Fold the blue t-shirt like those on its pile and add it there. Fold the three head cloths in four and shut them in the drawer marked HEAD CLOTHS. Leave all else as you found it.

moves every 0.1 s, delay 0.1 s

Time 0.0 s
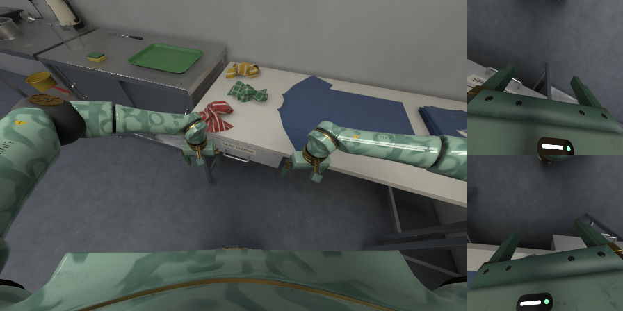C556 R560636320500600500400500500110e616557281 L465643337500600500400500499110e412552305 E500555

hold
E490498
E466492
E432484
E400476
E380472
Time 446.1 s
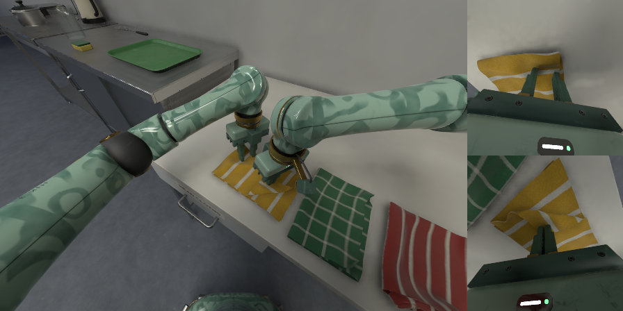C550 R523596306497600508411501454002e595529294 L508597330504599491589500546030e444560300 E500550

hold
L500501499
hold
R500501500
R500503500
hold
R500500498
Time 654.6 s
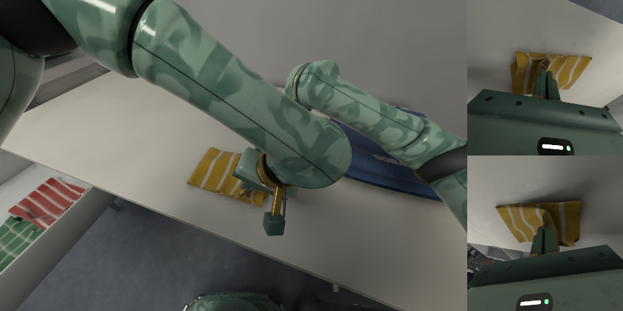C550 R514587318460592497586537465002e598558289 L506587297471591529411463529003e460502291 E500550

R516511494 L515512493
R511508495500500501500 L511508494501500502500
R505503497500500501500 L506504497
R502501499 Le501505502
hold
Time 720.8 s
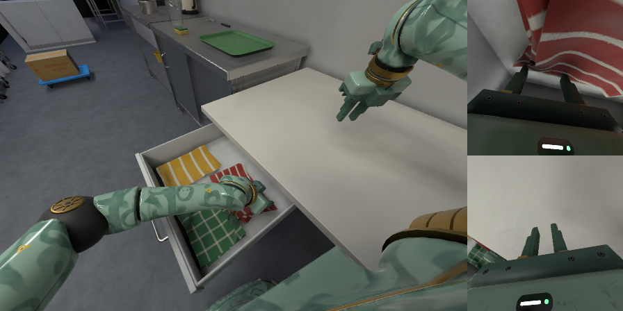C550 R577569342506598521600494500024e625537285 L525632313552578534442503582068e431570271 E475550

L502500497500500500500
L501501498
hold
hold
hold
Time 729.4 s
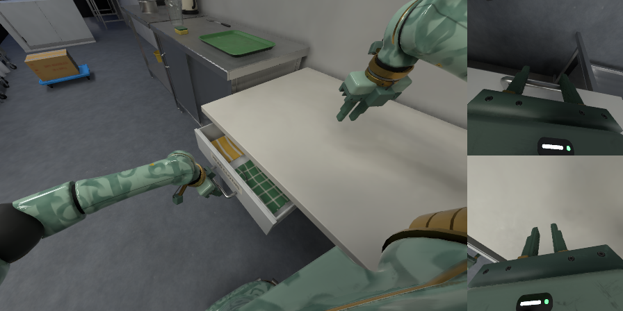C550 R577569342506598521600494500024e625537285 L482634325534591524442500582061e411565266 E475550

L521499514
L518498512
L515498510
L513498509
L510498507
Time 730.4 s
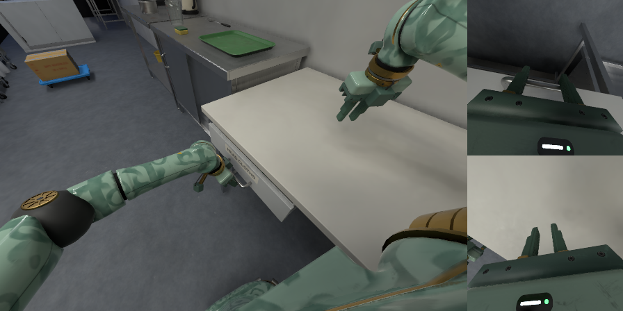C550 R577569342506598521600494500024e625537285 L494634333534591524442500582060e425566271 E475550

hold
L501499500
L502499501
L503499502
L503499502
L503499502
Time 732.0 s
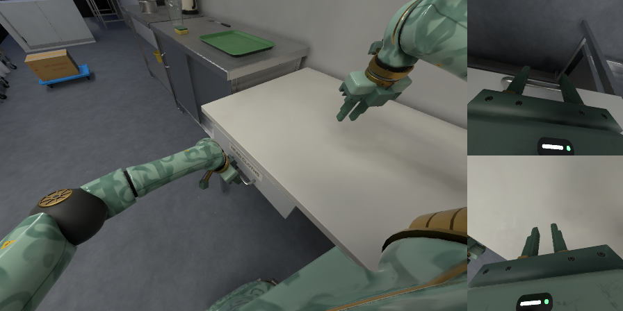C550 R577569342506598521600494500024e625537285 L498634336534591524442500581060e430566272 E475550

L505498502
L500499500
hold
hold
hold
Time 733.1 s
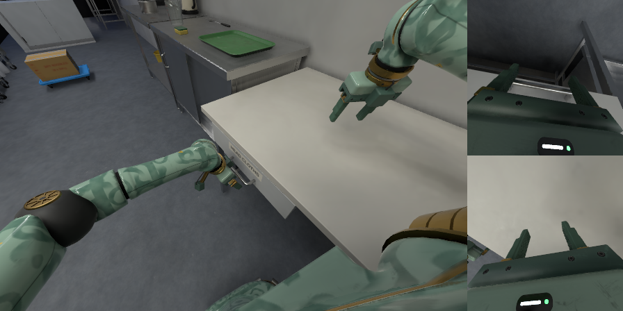C550 R577569342506598521600494500082e625537285 L492633332535590524442500582110e422566270 E475550

R500500500500500500528 L470491478
L471489476
R500499499 L471487476499500502500
L472486476498500503500
L473484477497501503500
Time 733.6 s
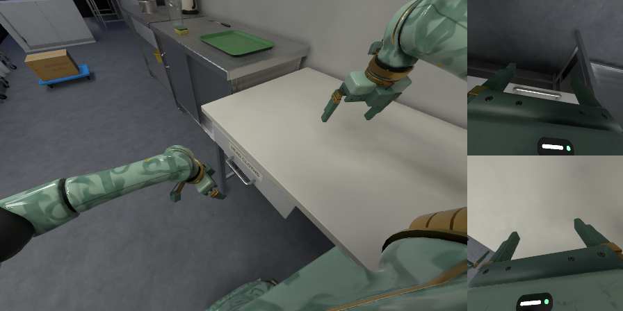C550 R577569342506598521600494500110e625537285 L477627320533591524442499582110e404561263 E475550

L474482477497501502500e474481488
L475480478498500502500
L476479478498500502500
L477477478497500503500
L478476478
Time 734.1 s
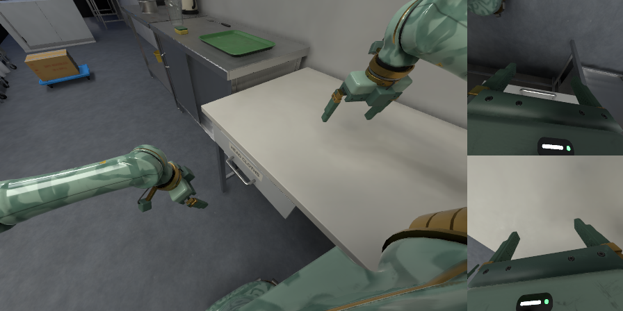C550 R577569342506598521600494500110e625537285 L464616308529593521443500582110e391551256 E475550

L480475478498500502500
L481474479498500503500
L485478483
L490484488498500501500
L495491494
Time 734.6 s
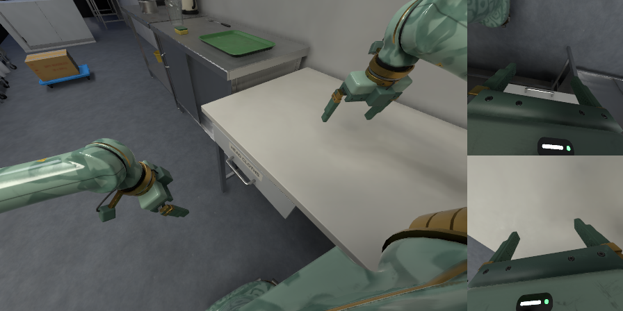C550 R577569342506598521600494500110e625537285 L456604299526595519442500582110e382542248 E475550

hold
hold
hold
hold
hold
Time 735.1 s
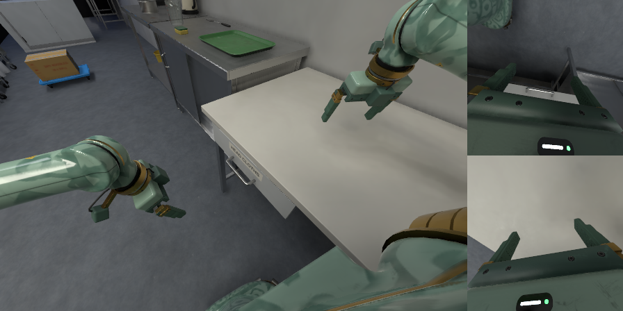C550 R577569342506598521600494500110e625537285 L455603298526595518442500582110e382541248 E475550

hold
hold
hold
hold
hold
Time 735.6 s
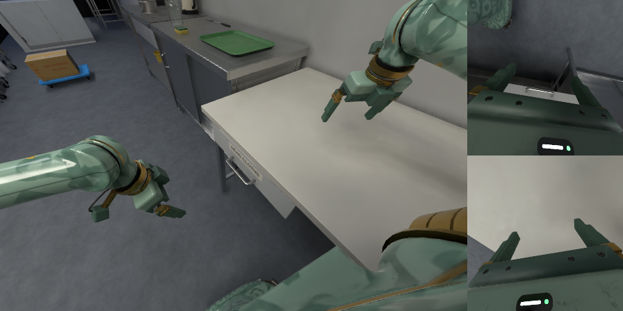C550 R577569342506598521600494500110e625537285 L455603298526595518442500582110e382541248 E475550

done
